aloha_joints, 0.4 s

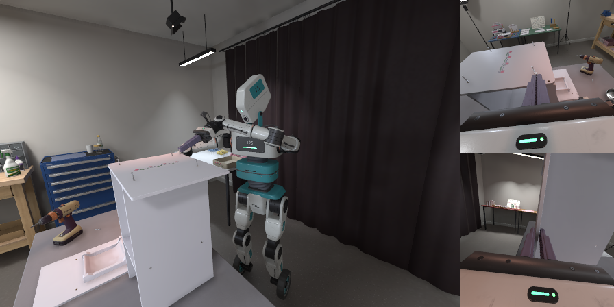R joints 81 44 -130 55 -140 -74 47, 592 -202 248, 30 95 1, 95 -30 0, 13. L joints 106 3 -79 87 -135 78 70, 605 -119 532, 87 -26 -42, -29 -96 0, 2. Torso joints 399. Base. Camera 1218 576 703, -81 -55 -22, -56 83 -3
[1.849, 0.055, -1.376, 1.520, -2.358, 1.364, 1.225, 0.02, 1.413, 0.769, -2.262, 0.959, -2.451, -1.290, 0.827, 0.10, 0.399, 0.000, 0.000, 0.000]

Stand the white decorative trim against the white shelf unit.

[1.837, 0.056, -1.384, 1.526, -2.364, 1.362, 1.233, 0.00, 1.412, 0.767, -2.262, 0.955, -2.450, -1.292, 0.828, 0.10, 0.399, 0.000, 0.000, 0.000]
